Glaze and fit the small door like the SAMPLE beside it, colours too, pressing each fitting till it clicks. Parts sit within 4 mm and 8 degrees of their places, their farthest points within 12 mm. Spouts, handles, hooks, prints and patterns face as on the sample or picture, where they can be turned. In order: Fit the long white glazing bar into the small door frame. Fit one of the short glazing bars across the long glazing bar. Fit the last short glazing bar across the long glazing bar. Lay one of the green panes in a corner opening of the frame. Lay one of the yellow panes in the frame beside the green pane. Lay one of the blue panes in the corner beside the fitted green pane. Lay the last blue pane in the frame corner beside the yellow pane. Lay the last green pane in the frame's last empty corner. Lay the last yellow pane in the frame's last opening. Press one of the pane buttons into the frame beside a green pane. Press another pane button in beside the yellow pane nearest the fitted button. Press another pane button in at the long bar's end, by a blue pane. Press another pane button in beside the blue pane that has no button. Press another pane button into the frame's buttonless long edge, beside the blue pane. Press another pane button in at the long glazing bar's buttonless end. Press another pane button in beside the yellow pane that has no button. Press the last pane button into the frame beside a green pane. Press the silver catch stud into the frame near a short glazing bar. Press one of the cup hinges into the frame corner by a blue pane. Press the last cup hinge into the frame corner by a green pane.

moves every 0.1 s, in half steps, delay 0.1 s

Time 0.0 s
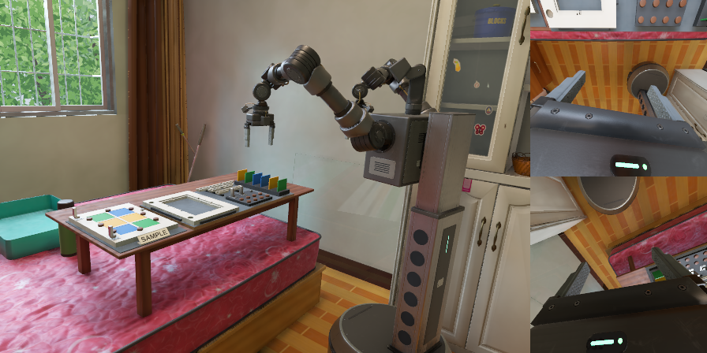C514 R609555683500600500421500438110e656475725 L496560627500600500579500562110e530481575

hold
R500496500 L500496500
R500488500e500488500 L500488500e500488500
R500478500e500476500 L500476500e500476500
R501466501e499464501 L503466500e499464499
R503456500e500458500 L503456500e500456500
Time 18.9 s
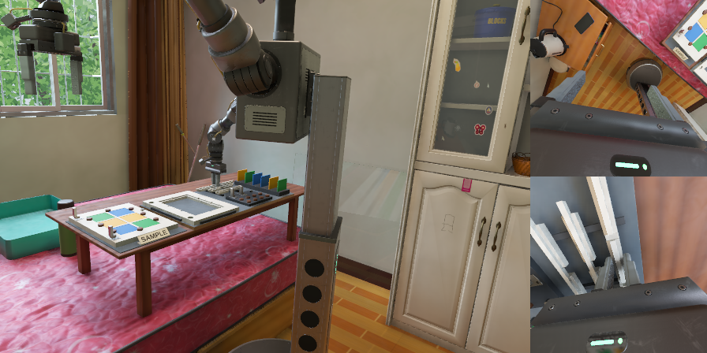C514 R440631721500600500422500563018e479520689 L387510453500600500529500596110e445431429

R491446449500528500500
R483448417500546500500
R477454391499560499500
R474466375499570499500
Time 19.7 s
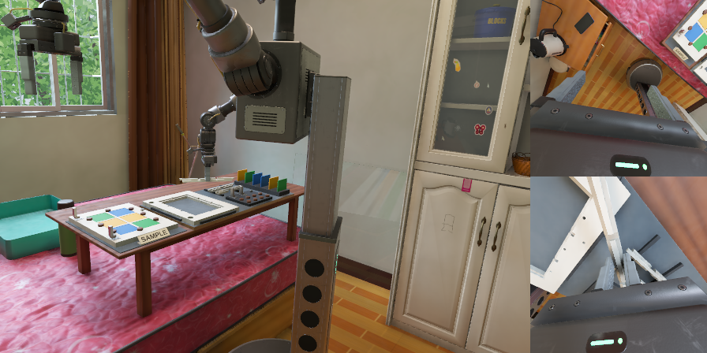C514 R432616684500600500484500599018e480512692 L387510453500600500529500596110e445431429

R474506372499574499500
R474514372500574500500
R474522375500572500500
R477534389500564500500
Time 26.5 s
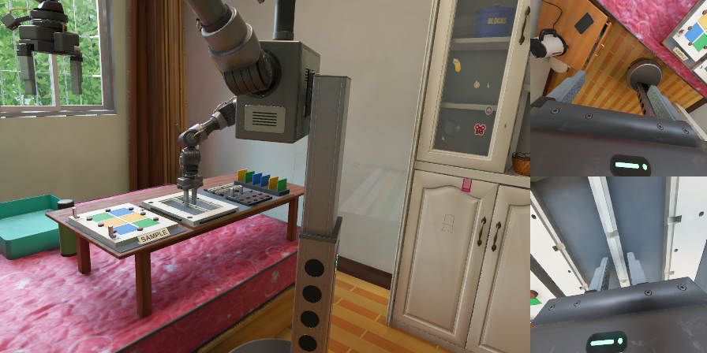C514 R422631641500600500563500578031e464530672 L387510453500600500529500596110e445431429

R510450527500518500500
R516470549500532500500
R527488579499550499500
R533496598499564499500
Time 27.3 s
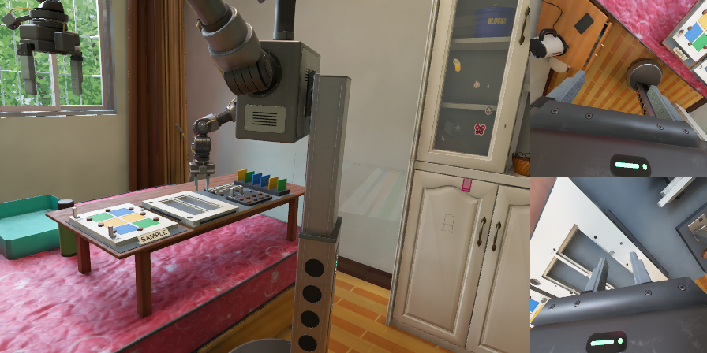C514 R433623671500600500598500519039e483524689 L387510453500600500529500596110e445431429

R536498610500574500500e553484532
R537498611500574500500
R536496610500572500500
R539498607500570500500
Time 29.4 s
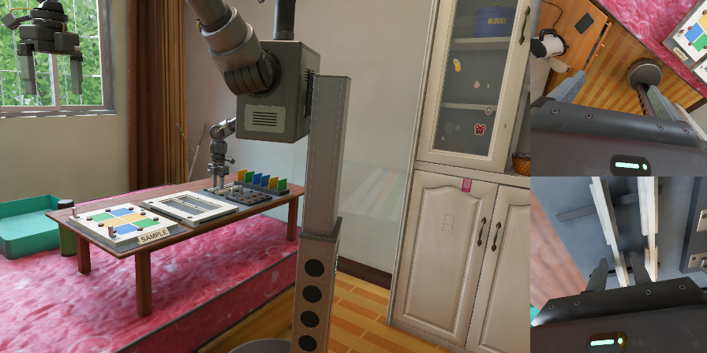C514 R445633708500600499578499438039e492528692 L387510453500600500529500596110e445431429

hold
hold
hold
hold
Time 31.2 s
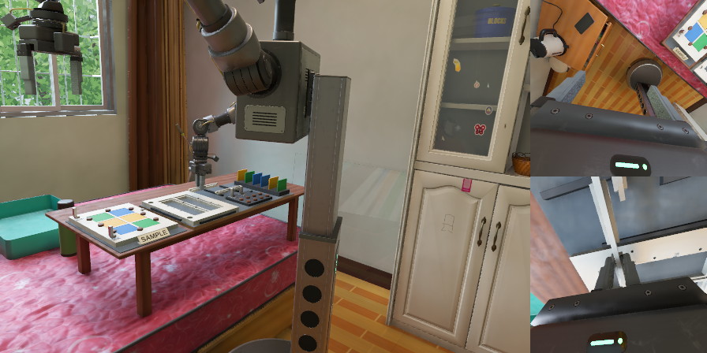C514 R424624669499600500578500438018e477529684 L387510453500600500529500596110e445431429

R436496379
R442498393
R453504413
R471518441
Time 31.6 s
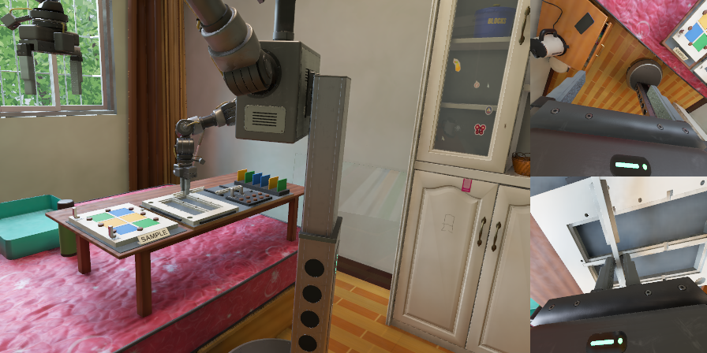C514 R412624647500600500578499438018e463532670 L387510452500600500529500596110e445431429

R485530472
R498526493
R500512500
hold
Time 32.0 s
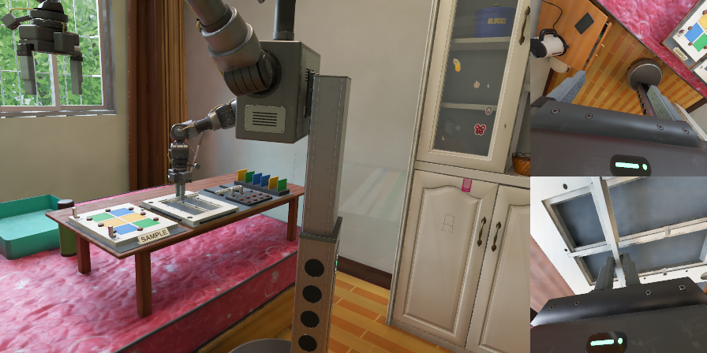C514 R411628644500600499578500437018e461535666 L387510453500600500529500596110e445431429

hold
hold
hold
hold
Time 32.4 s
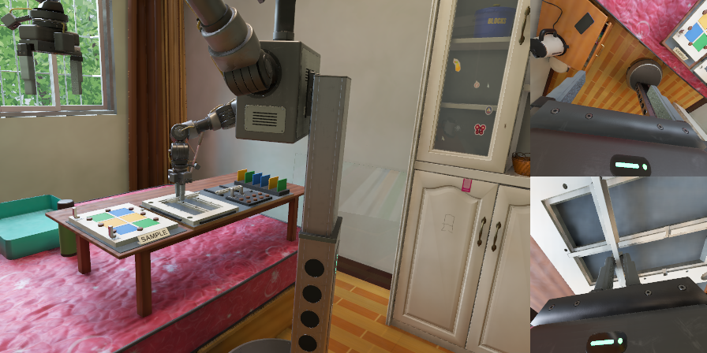C514 R411628644500600499578500438018e461535666 L387510452500600500529500596110e445431429

hold
R499506501504500501500
R499512501508500500500
R499516501510498498500
R499514501510498498500
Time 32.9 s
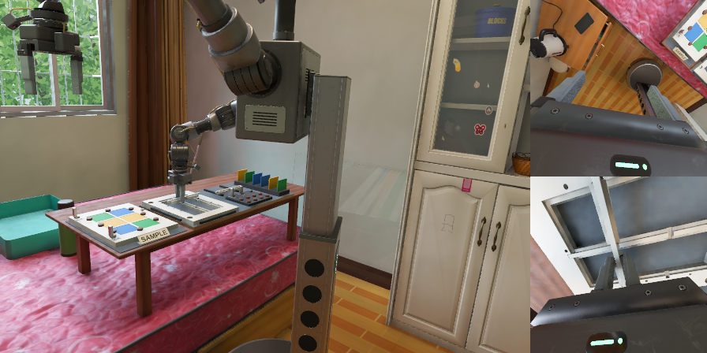C514 R410630644500600504578502438018e460535664 L387510453500600500529500596110e445431429

R499512501507500501500
R499512499
R497508497503500503500
R496504496
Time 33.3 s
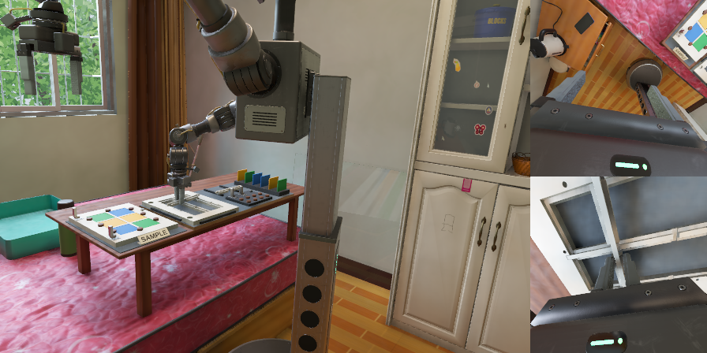C514 R410633644499600507578505438018e459537662 L387510453500600500529500596110e445431429

R497504497500500511500
R497508497500500520500
R499510499506498528500
R500510500513500527500e534510528
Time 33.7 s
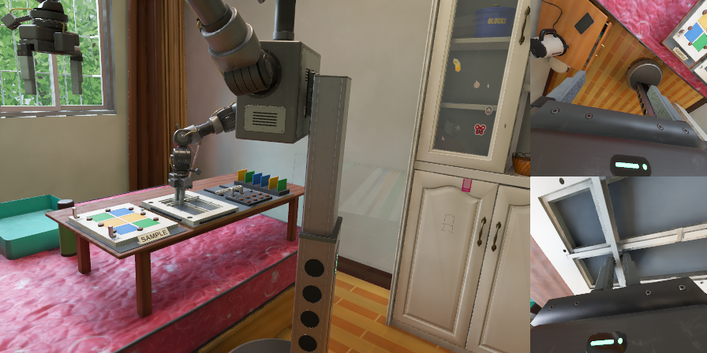C514 R410633644488599510578515439018e464538667 L387510453500600500529500596110e445431429

R504508499509502520500
R508508494
R511506491
R513506490496504496500
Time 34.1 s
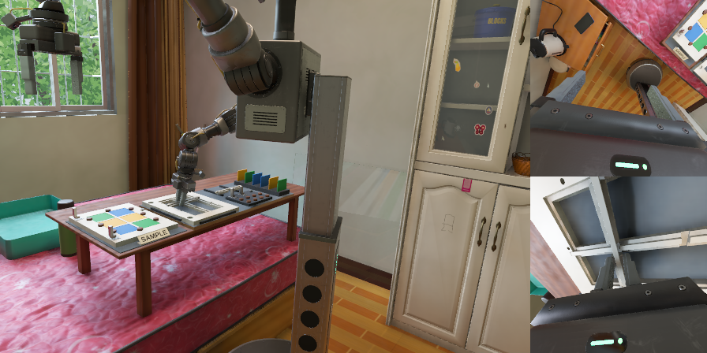C514 R410634643480597515576525440018e468539669 L387510452500600500529500596110e445431429

R510506493490504490500
R508508494486502483500
R507510496480500478500
R506514497480500475500
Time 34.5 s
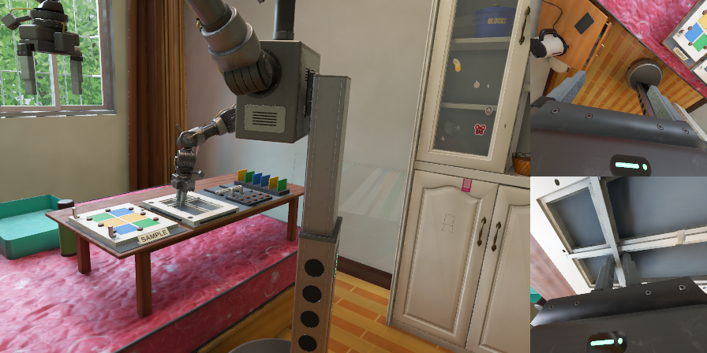C514 R411634643487599509577516438018e466539668 L387510453500600500529500596110e445431429

R503516497484500479500
R500514500491500486500
R500514500
R500516503
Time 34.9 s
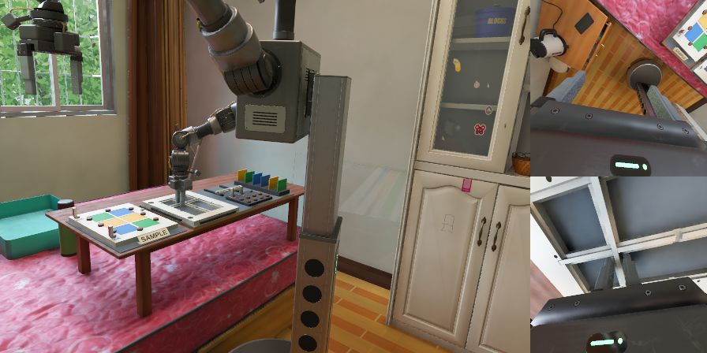C514 R411636643499600500578501437018e461538663 L388510452500600500529500596110e445431429

hold
hold
hold
hold
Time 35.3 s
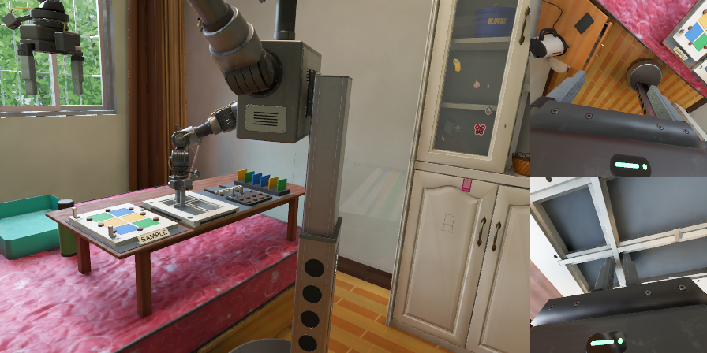C514 R411636643499600500578501437018e461538662 L388510452500600500529500596110e445431429

hold
R501508501499500499513
R500500500
hold
hold
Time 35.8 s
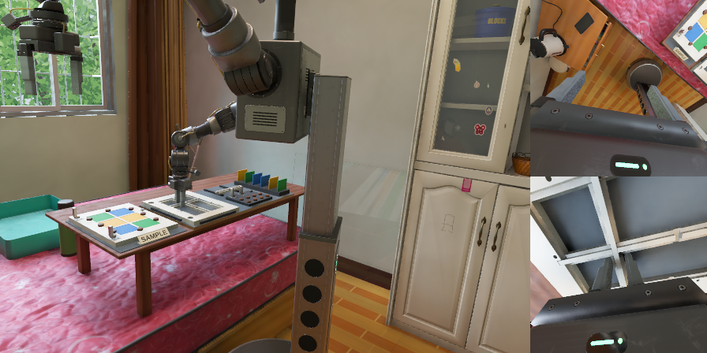C514 R411636643500600499578500438031e461538663 L387510453500600500529500596110e445431429

R503498500
hold
hold
hold
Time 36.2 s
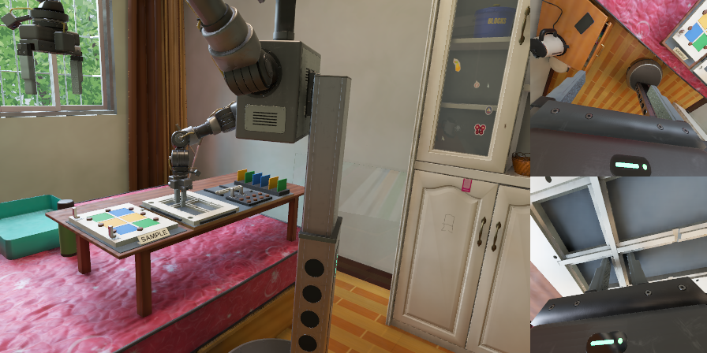C514 R411635643500600499578500437031e461538663 L387510452500600500529500596110e445431429

hold
hold
R500480500
R500458500
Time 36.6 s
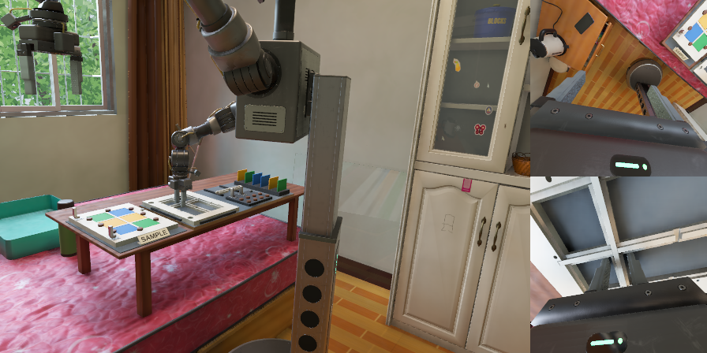C514 R411635643500600499578500437031e461537663 L387510453500600500529500596110e445431429

R503436506
R510430513500500500508
R526444534e521462551
R545468557e536460563
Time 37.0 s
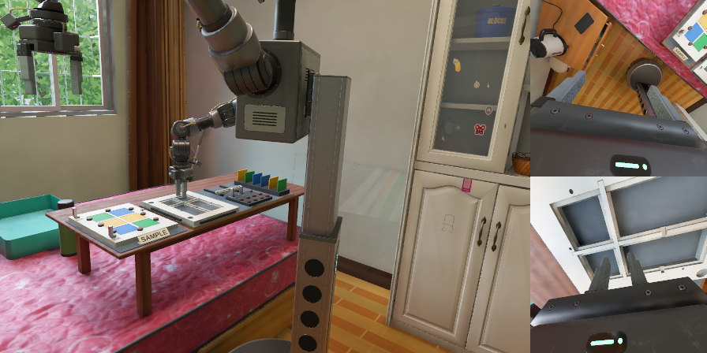C514 R413622646499600500578500437036e464531671 L387510452500600500529500596110e445431429

R564488584e556468571
R577496599
R582500608
R584500606
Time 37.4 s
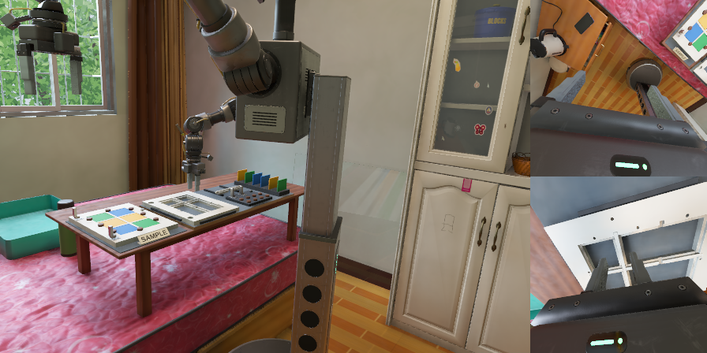C514 R427621664500600500578500437039e478526685 L387510453500600500529500596110e445431429

R584500606
R581500603
R581500606
R580502605
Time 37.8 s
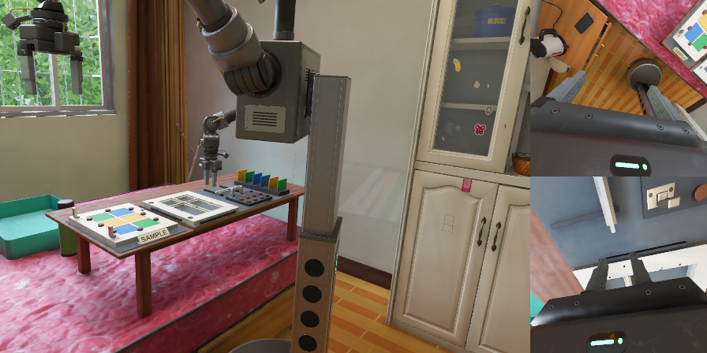C514 R443621685500600499578500438039e495522696 L387510452500600500529500596110e445431429

R571504594
R556508574
R538520547
R517530525
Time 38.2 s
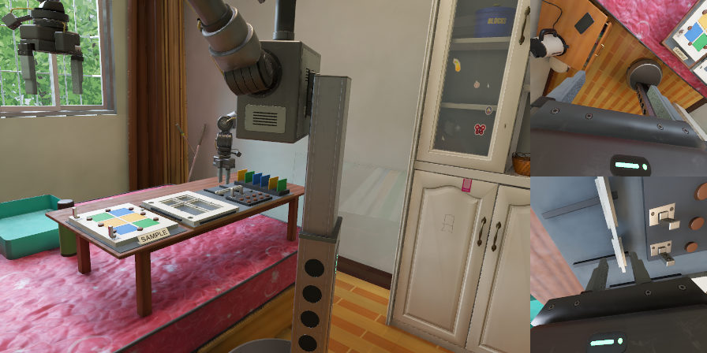C514 R455622700500600499578500437039e506520700 L388510453500600500529500596110e445431429

R504526504
hold
hold
hold
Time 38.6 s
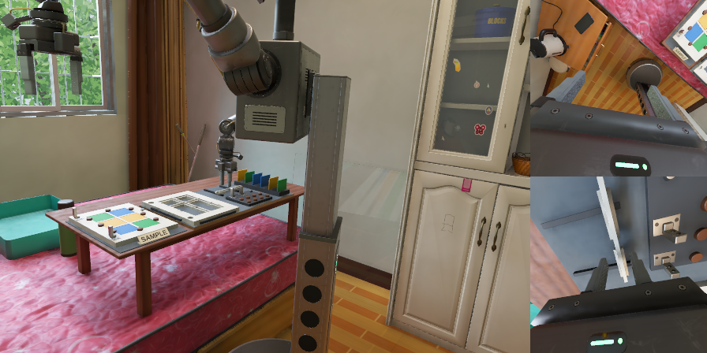C514 R456626701500600499578500438039e506521699 L387510453500600500529500596110e445431429

R501514499
R500530497
R499538496
R499534499
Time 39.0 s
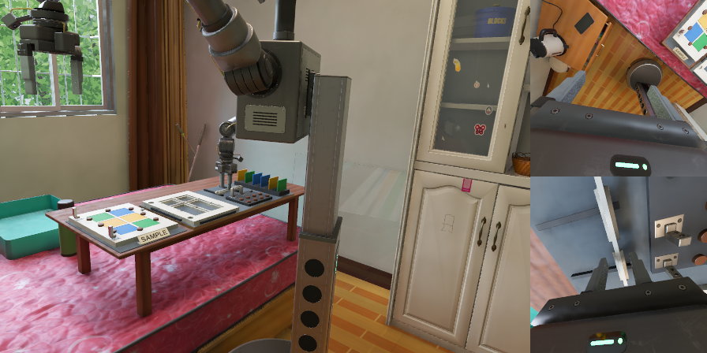C514 R456630700500600499578500437039e505524698 L387510453500600500529500596110e445431429

R500522500
hold
hold
R499498499500500500461
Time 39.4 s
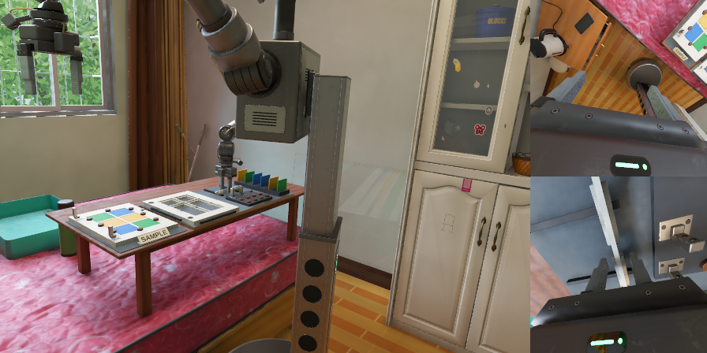C514 R456633700500600499578500437039e504526697 L387510453500600500529500596110e445431429

hold
hold
R500500500
hold
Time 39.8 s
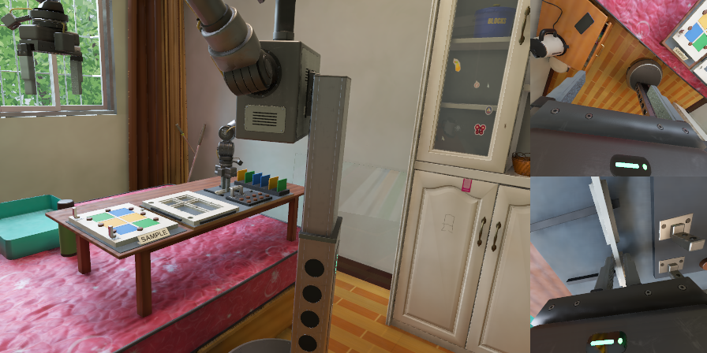C514 R455633700500600499578500437018e504526697 L387510453500600500529500596110e445431429

hold
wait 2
R501478499
R498456493
R488446472
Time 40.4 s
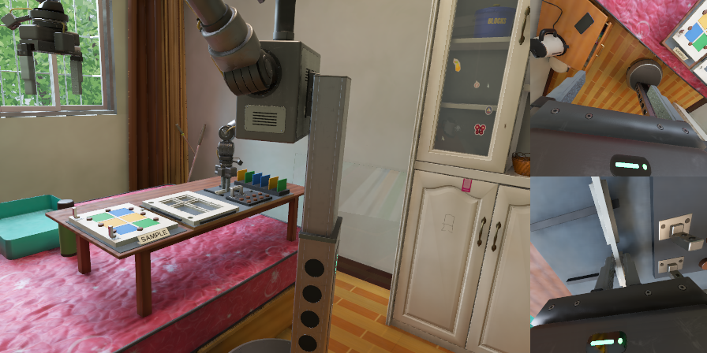C514 R455631700500600499578500437018e505523698 L387510453500600500529500596110e445431429

R478452442
R463460409
R454466383
R447476371e433512474
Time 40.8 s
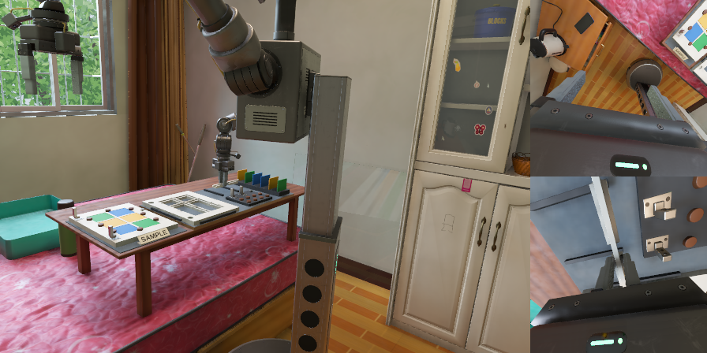C514 R450621687500600499578500437018e501522697 L388510453500600500529500596110e445431429

R447484368
R448494366
R448498364500500500500e407524446
R447504365e399514438
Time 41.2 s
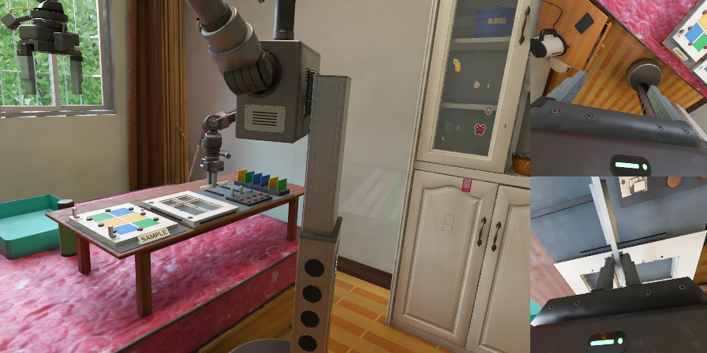C514 R440619661500600499578500437018e485527689 L387510453500600500529500596110e445431429

R448510372e396502432
R454520383e408510428
R463530400e430522429
R476538435
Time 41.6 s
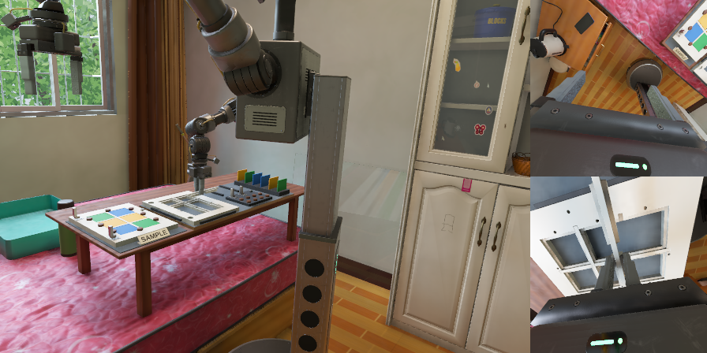C514 R430622637500600500578500437018e467529675 L387510452500600500529500596110e445431429

R490542468
R497528492
hold
R499500501
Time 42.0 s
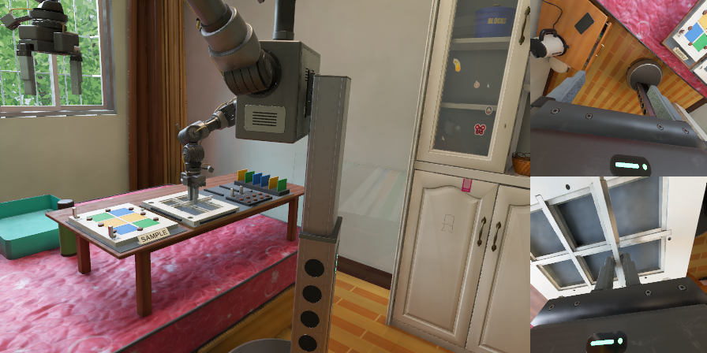C514 R428628630500600500578500437018e465533671 L387510453500600500529500596110e445431429

hold
R500500500
hold
hold
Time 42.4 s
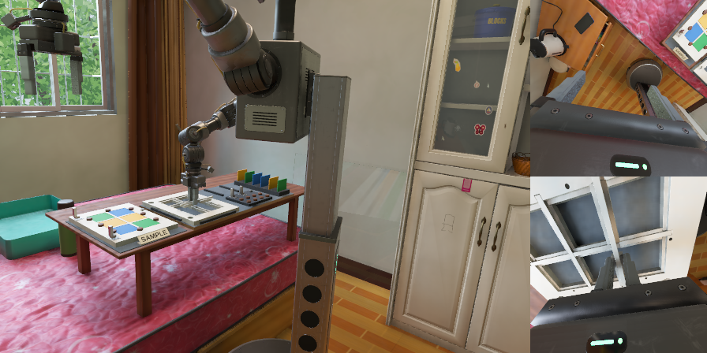C514 R428628630500600500578500437018e465533671 L387510452500600500529500596110e445431429

hold
hold
hold
R500506500504500499500
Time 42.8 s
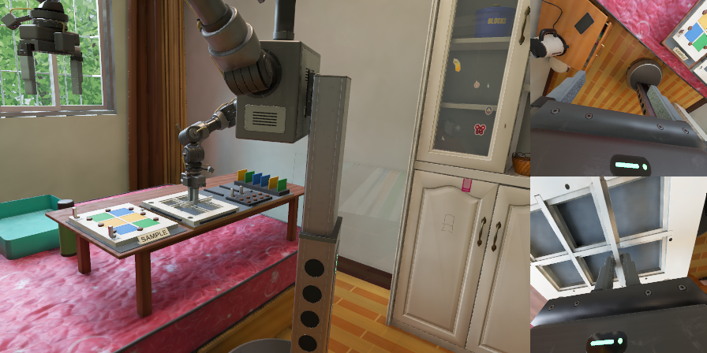C514 R428628630500600500578500437018e465533671 L387510453500600500529500596110e445431429

R500510500507498498500
R500514500510498498500
R500514500508498500500
R500514500507500501500
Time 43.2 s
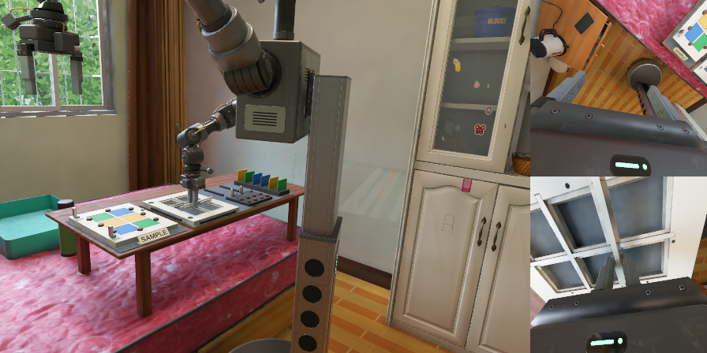C514 R428631630501600505579503438018e463534668 L387510452500600500529500596110e445431429

R501512499506500503500
R500508497
R499504496501500504500
R497504497500500511500
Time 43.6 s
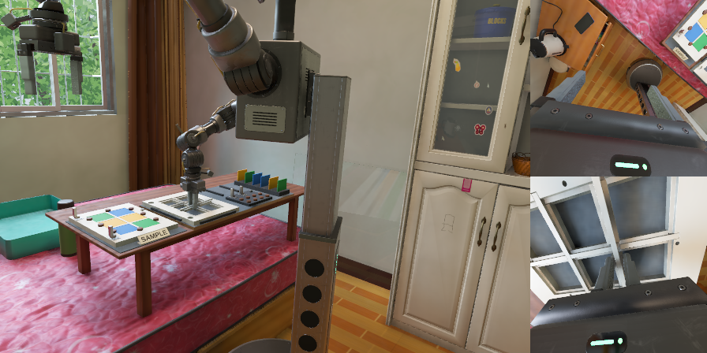C514 R427632630499600508579506438018e462535666 L387510453500600500529500596110e445431429

R499506499500500520500
R497510500506500525500
R499510501513500527500
R503508497509500520500
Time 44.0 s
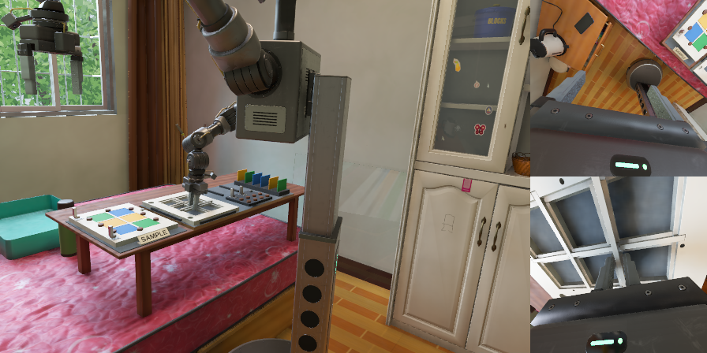C514 R427633630486598511577518439018e466537669 L388510453500600500529500596110e445431429

R507506496503502508500
R510506493
R514506491496504496500
R511506491490502490500
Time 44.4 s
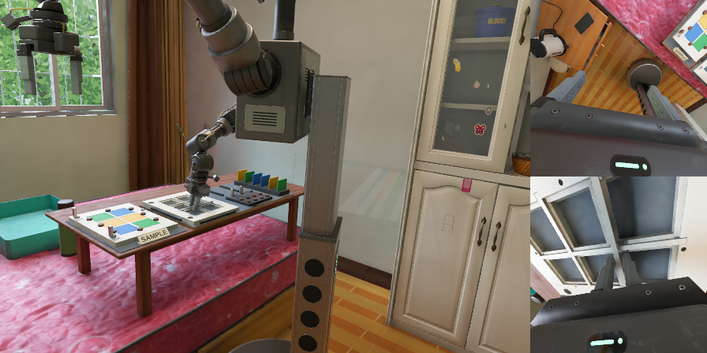C514 R428634629480597515576525439018e467538669 L387510453500600500529500596110e445431429

R511506491486502483500
R504508496481502479500
R501512499480502478500
R500514500483500480500
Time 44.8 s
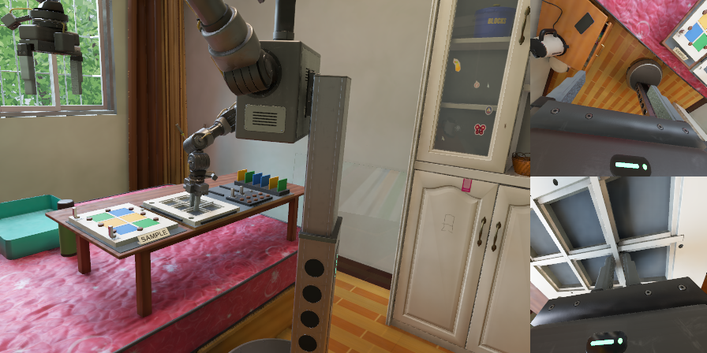C514 R429635629494600505577508437018e466538669 L387510452500600500529500596110e445431429

R499512501488500486500
R499514501
R497516503
hold
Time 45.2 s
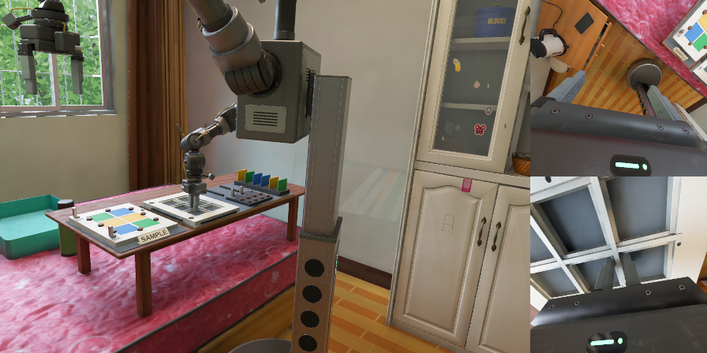C514 R429635629499600499578500437018e466537669 L388510452500600500529500596110e445431429

hold
R499516504501500499500
hold
hold
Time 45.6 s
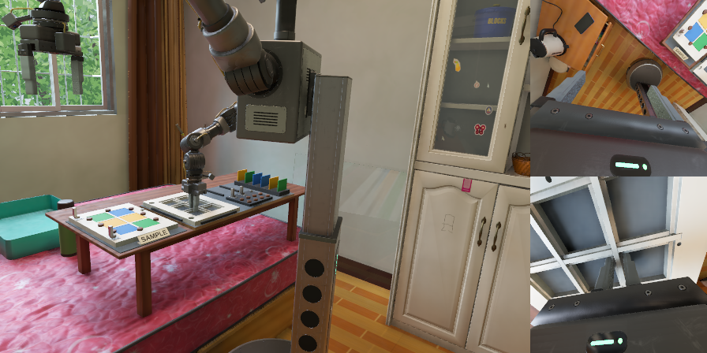C514 R429635629499600499578500437018e466537669 L388510452500600500529500596110e445431429

R499508501501500499513
R500500500
hold
R500498500
hold
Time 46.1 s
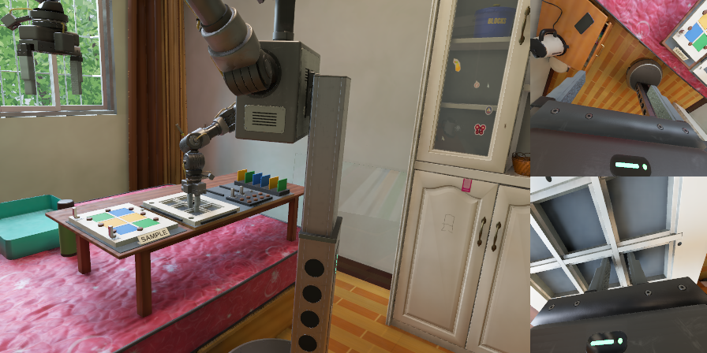C514 R428636629500600499578500437031e465538668 L387510453500600500529500596110e445431429

hold
hold
hold
hold
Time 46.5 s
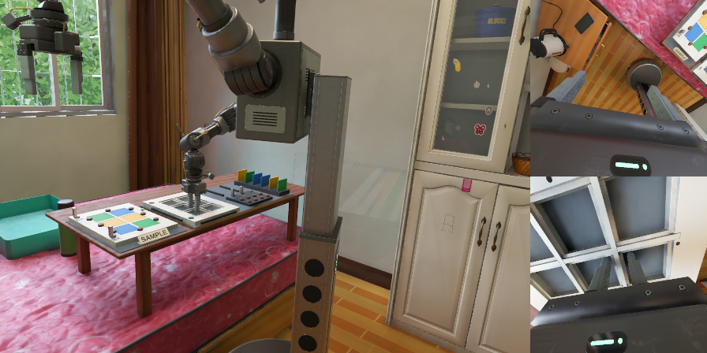C514 R429635629500600500578500437031e465537668 L387510452500600500529500596110e445431429

hold
R500478500e494482509
R501454501
R503438506501502501500
